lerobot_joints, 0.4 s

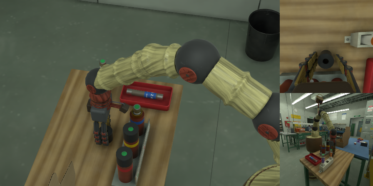R joints 27 37 24 74 0 45 -21, 637 -301 33, 0 0 -100, -11 -99 0, 64. Torso joints 256. Base. Camera 411 629 1399, 7 -63 -77, -100 -9 -1
{"j1.pos": 26.5, "j2.pos": 36.9, "j3.pos": 24.2, "j4.pos": 74.0, "j5.pos": 0.2, "j6.pos": 45.0, "j7.pos": -20.6, "grip.pos": 49, "t1.pos": 255.6, "forward.pos": 0.0, "left.pos": 0.0, "turn_left.pos": 0.0}

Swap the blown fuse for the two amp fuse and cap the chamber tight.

{"j1.pos": 26.5, "j2.pos": 37.0, "j3.pos": 24.4, "j4.pos": 74.0, "j5.pos": 0.2, "j6.pos": 44.6, "j7.pos": -20.6, "grip.pos": 30, "t1.pos": 255.7, "forward.pos": 0.0, "left.pos": 0.0, "turn_left.pos": 0.0}
